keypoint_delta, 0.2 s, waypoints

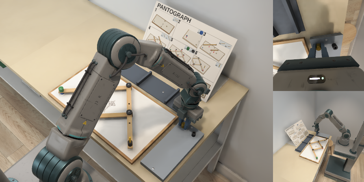R 173 1018 701, -7 99 -7, 69 0 -72, 17. Camera 1853, -1 76 65, 100 2 0

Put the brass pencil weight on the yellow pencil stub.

R500480500506500495494500507
